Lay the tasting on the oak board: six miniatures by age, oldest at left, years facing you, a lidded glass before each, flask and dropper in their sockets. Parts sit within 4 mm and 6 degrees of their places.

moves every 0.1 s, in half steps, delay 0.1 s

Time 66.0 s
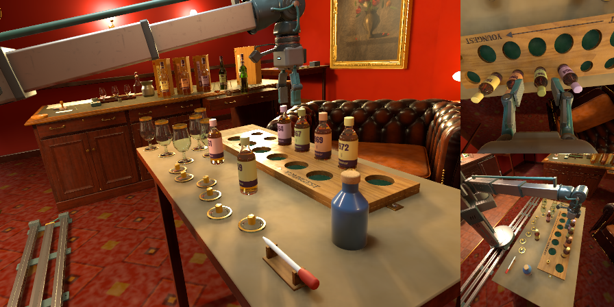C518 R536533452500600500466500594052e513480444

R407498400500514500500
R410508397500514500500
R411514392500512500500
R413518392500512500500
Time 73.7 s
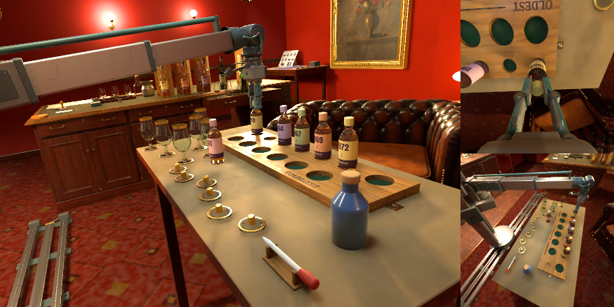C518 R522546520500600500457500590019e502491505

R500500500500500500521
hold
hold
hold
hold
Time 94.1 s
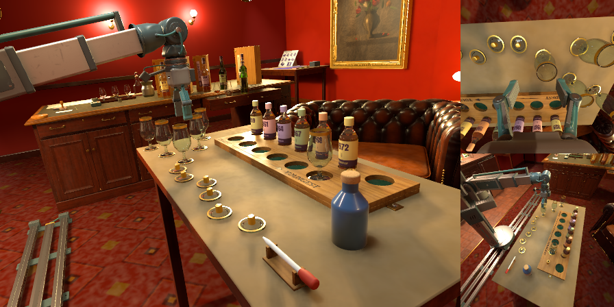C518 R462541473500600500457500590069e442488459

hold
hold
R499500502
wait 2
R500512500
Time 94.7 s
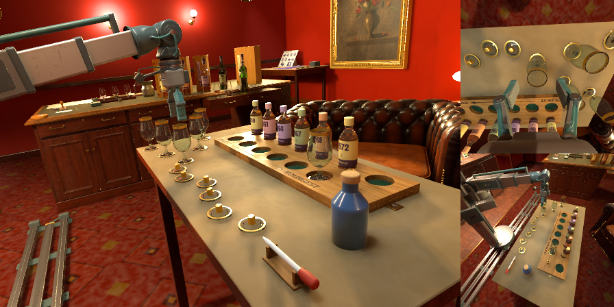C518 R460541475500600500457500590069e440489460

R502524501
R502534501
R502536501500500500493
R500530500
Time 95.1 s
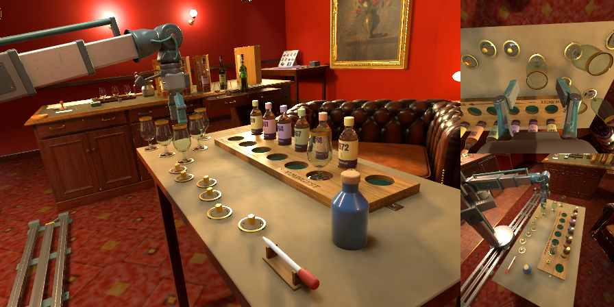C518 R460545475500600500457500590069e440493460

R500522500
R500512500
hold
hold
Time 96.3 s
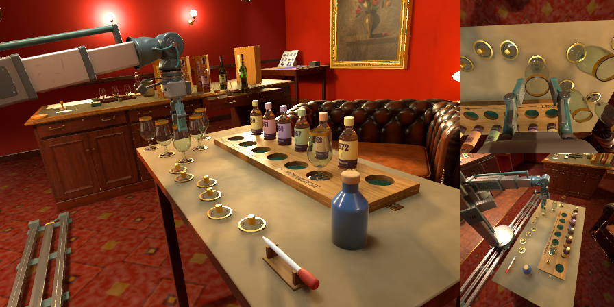C518 R460549475500600500457500590045e440495460

R501490498
R505476497
R516452490
R534434482
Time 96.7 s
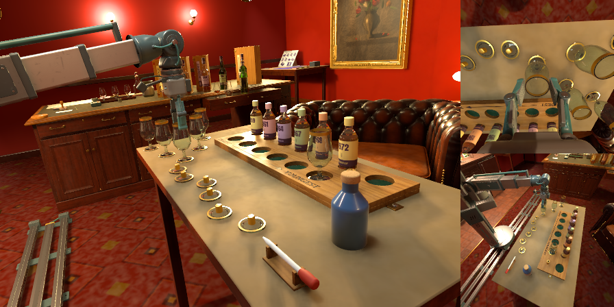C518 R461546474500600500457500590045e441492460

R561424468
R585428456
R601440447
R610454442
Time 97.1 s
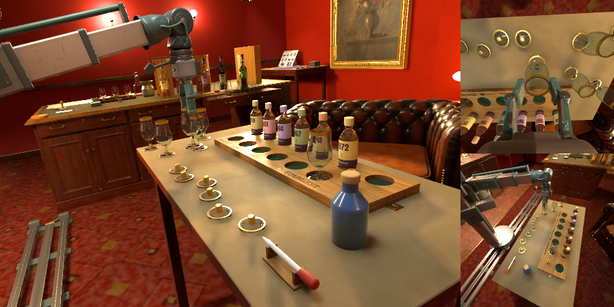C518 R474533468500600501457499590045e453481455

R616466438
R617474437
R619480438
R619484438
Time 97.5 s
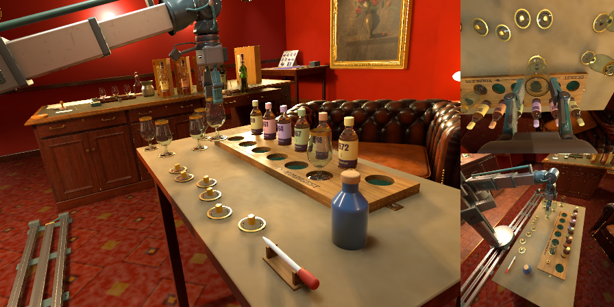C518 R494528457499600501457499590045e472476446

R620488437
R618494435
R618500435
R618508435498500499500
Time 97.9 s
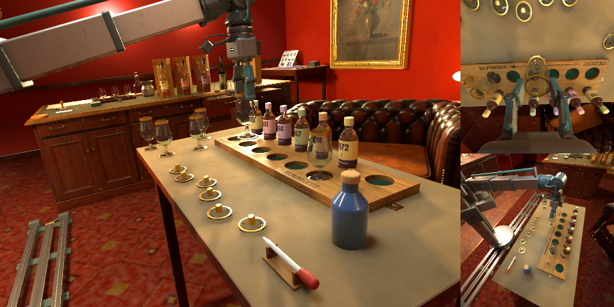C518 R515527446499600500457499590045e492475437

R616522438
R609540443
R587556453
R564566465
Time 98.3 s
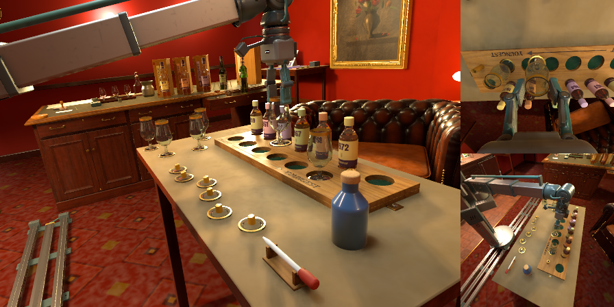C518 R534533436500600500457500590045e511480429

R535556480
R518542491
R505522497
hold
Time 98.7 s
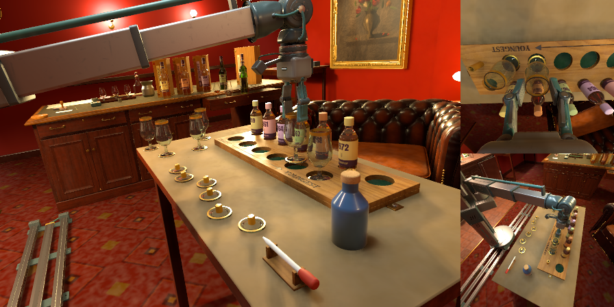C518 R539541433500600500456500590045e515487427

hold
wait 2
R500504500
R500508500
R500512500
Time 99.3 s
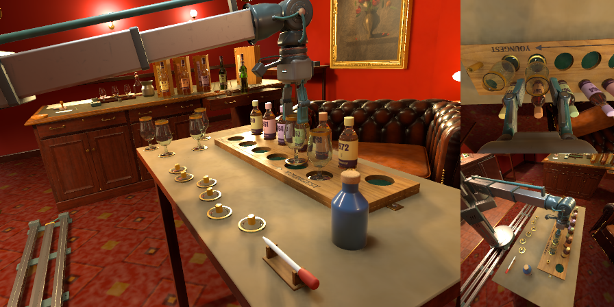C518 R539542433500600500457500590045e515488427

R499512502
R499512502
R500512500
R500512500
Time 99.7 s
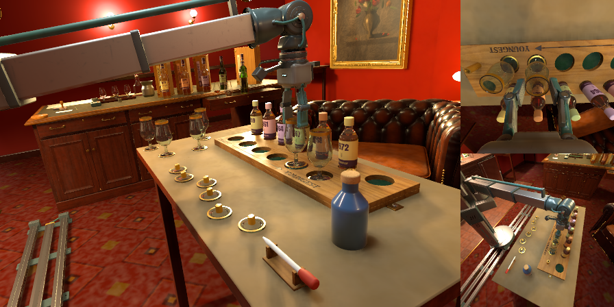C518 R539544433500600500457500590045e515490427

R500512500
R500510500
R500510500
hold
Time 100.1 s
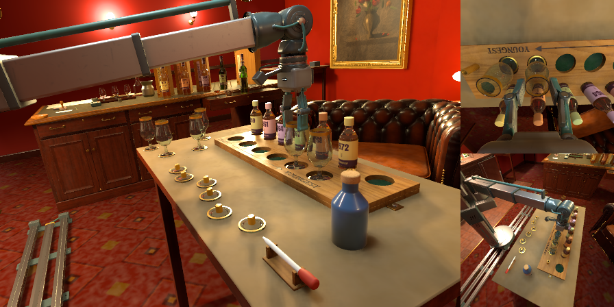C518 R539546433500600500457500590045e515492427

R500504500
hold
hold
R500502500500500500518
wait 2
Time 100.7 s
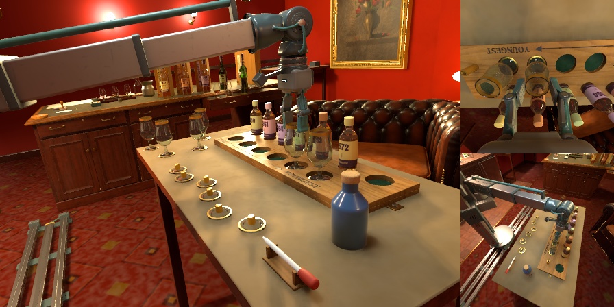C518 R539547433500600500457500590045e515492427

hold
hold
hold
hold
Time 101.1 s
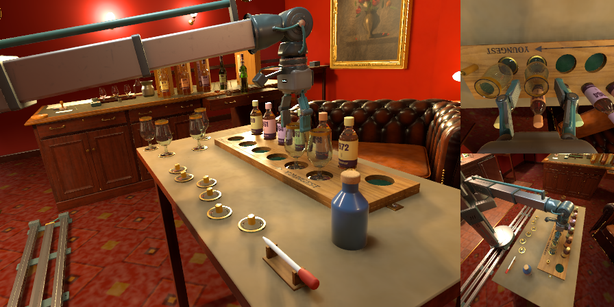C518 R539547433500600500457500590063e515493427

hold
R496482502
R489462507500500500506
R466438524
R441428542
R415436559
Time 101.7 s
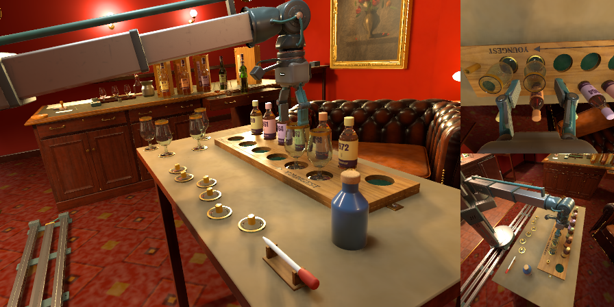C518 R536540435500600500457500590069e510485430

R401454570
R392476574
R387490577
R385500576
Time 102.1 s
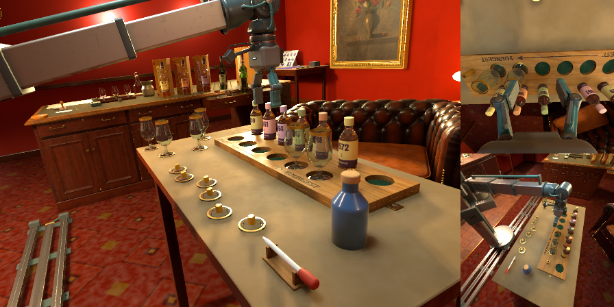C518 R519532447500600500457500590069e493480441

R384506574
R384512574
R384514574
R384514574
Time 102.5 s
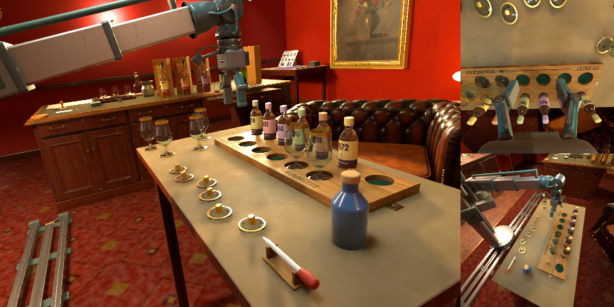C518 R498533461500600500457501590069e473481452

R384516574
R385516573
R385518573
R385518573
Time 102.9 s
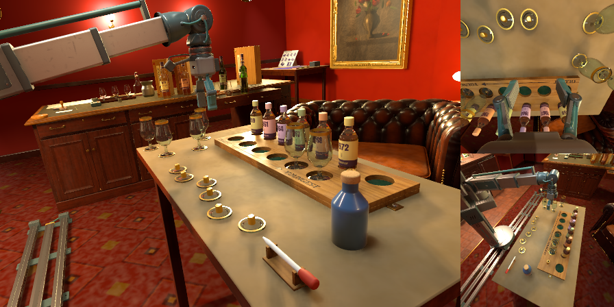C518 R478536474500600500457501590069e454484462

R384518574
R384518574
R388516573
R399514566
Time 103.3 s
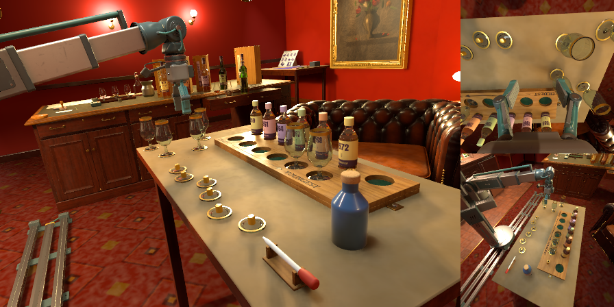C518 R457539487500600500457501590069e436487473

R412512557
R435510542
R455506528
R477504515
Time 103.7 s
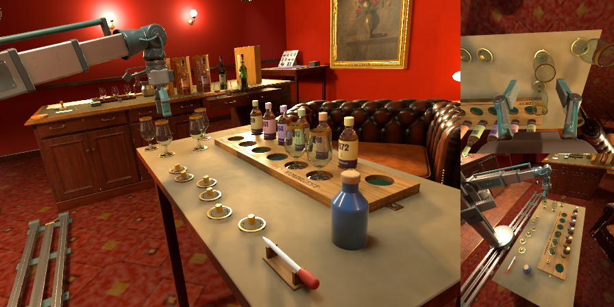C518 R443541496500600500457501590069e425489479

hold
hold
hold
R500510500
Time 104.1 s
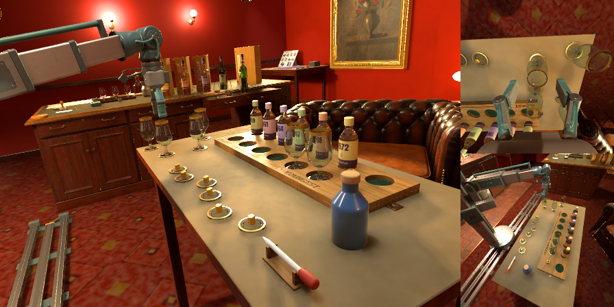C518 R441542497500600500457500590069e424489480

R499522502
R499534502
R499536502502500501493
R499530502
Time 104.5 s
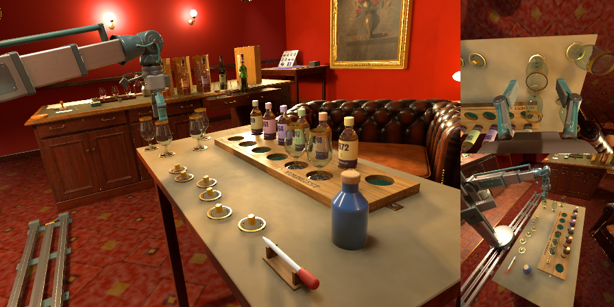C518 R441546498500600500457500590069e424493480

R500520500
R500512500
hold
hold
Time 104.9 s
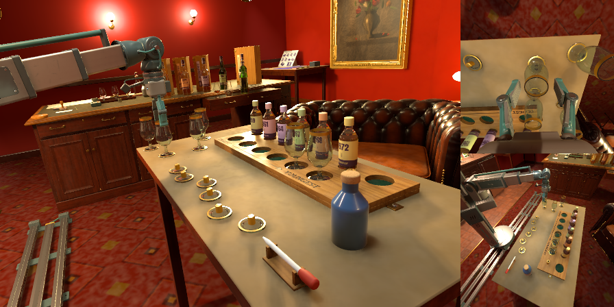C518 R441549498499600501457499590062e424495480

R500500500500500500477
hold
hold
hold
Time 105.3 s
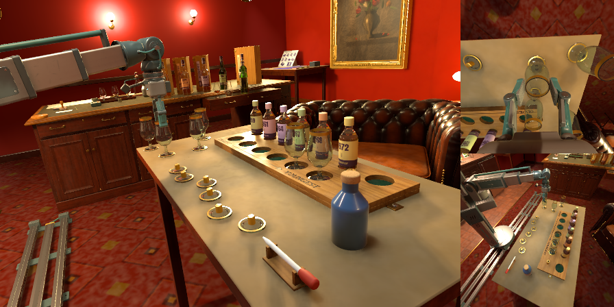C518 R441549498499600500457499590045e424495480

hold
R500500500500500500491
hold
hold
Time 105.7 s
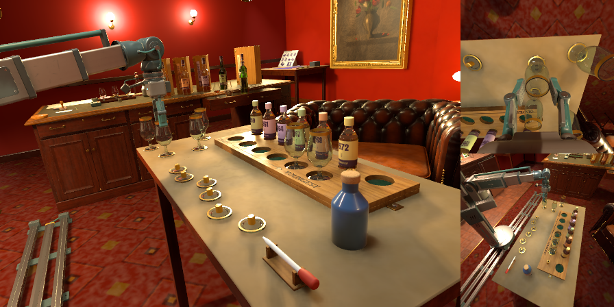C518 R441549498499600500457499590045e424495480

R501490498
R504476498
R518452492
R534434482
R559424468
